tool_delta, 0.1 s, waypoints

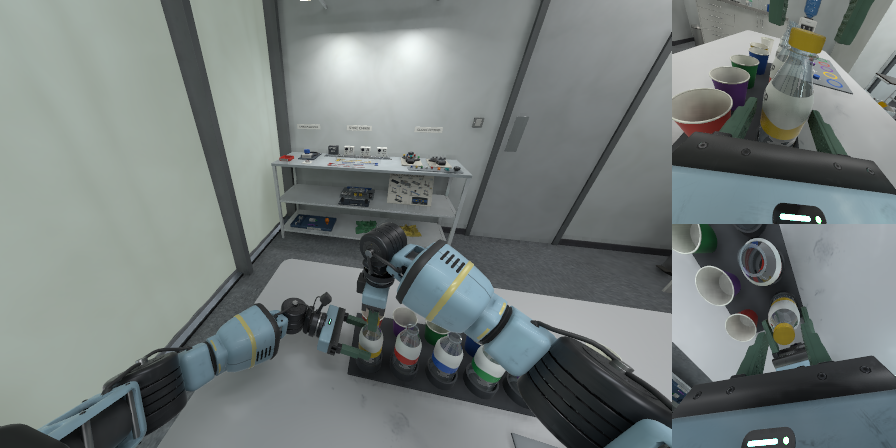R 93 456 358, 1 100 -1, -33 -1 -94, 47. L 82 554 362, 96 18 -22, -22 0 -98, 72. Base. Camera 646, 0 49 87, 100 0 0

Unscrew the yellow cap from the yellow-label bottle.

R500500505 L500501512501501500482 B500500500
